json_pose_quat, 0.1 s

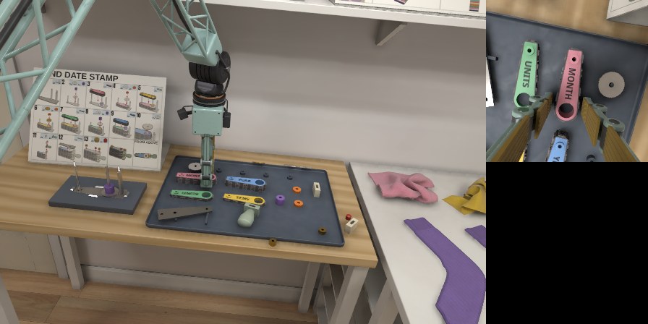R 814 -276 35, 0 -1 -100, 100 6 0, 56. Base. Camera -104 -395 644, 86 1 -52, 6 -100 8
{"arm": {"position": [0.814, -0.276, 0.035], "rotation": [0.003, 0.687, 0.726, -0.002], "gripper": 0.056}, "base": [0.000, 0.000, 0.000]}

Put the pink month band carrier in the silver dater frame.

{"arm": {"gripper": 0.031}}
